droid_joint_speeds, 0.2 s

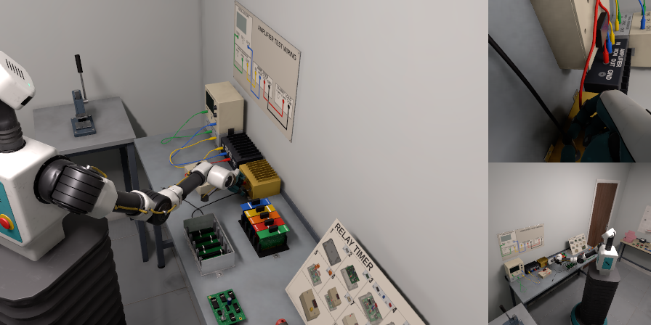R joints 41 2 45 6 -36 -67, 698 -286 32, 44 -51 -74, 69 72 -9, 2, tips 17 34 106, 19 57 108, 6 45 65, -10 42 58, -22 41 53. Torso joints 451. Base. Camera -593 -932 1207, 73 36 -58, 47 -88 3

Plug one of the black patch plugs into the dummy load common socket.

[0.08, 0.02, -0.14, 0.04, 0.05, -0.04, 1.00, 0.000, 0.000, 0.000, 0.000, 0.000, 0.000, 0.000, 0.000, 0.000, 0.000, 0.000, 0.000, 0.000, 0.000, 0.000, 0.000, 0.000, 0.000, 0.00]
